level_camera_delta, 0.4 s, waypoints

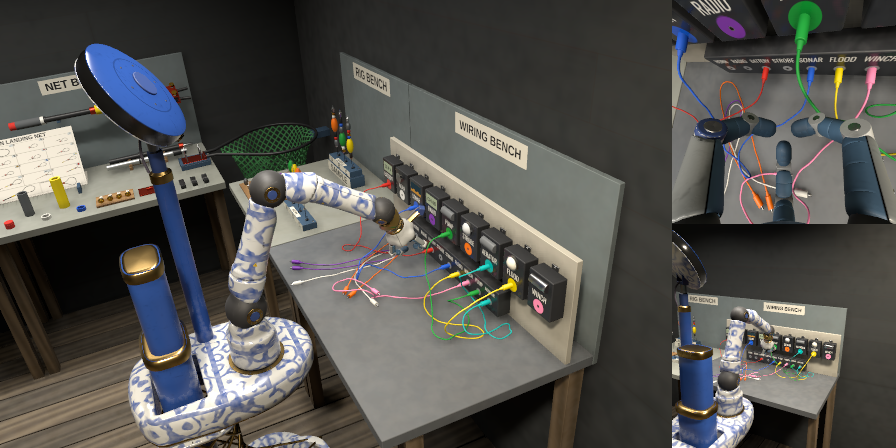R 137 951 1526, 35 79 50, 3 53 -85, 20, tips 0 -18 133, 15 9 133, -16 9 133. Base. Camera 1930, -5 49 87, 99 10 0

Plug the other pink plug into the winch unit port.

R473514502456441470501t500500500i500500500m500501499 B500500500
